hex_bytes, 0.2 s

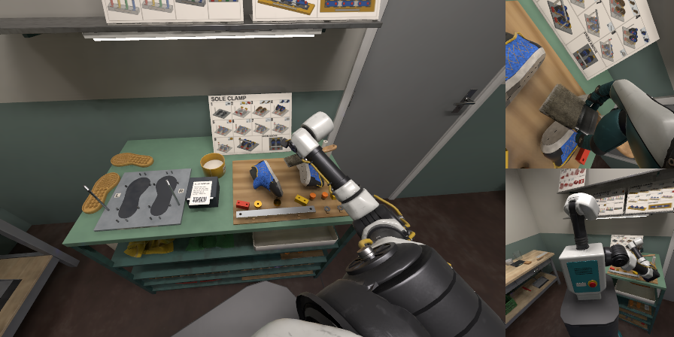R 207 508 573, 28 96 0, -25 7 97, 45, tips 15 16 124, 24 76 125, 7 76 126, -10 43 56, -22 41 51. Base. Head -30 45. Camera 670, 0 71 70, 100 0 0

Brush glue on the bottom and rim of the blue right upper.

80B8087FC800800800B03800800800800800800800800800800800800800800800800800800800800
